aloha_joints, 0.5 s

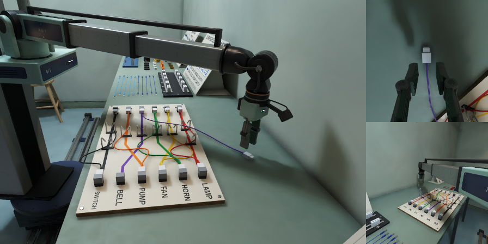R joints 26 88 268 268 0 -88 -159, 947 -431 56, 0 0 -100, -72 -69 0, 28. Torso joints 606. Camera 760 -1053 415, -2 90 -44, 100 4 4
[0.449, 1.538, 0.268, 0.268, 0.004, -1.538, -2.782, 0.29, 0.606]

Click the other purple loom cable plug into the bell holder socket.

[0.449, 1.498, 0.269, 0.269, 0.004, -1.498, -2.773, 0.29, 0.606]
